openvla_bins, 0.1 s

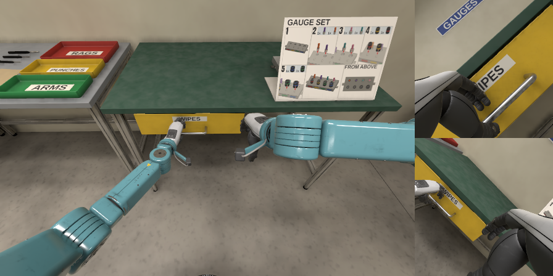R 116 13 507, -2 53 85, -9 -85 52, 81, tips 16 -1 125, 21 95 126, 4 95 126. L -111 -26 776, 8 0 100, -10 100 0, 33, tips 15 -23 124, 21 -70 125, 4 -72 126. Base. Head 0 49. Camera 1312, 0 -66 -75

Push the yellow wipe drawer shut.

128 128 128 128 128 128 216 128 128 128 128 128 128 128 128 128 127 128 119 127 129 128 94 128 130 128 128 125 128 128 126 127 128 128 128 128 128
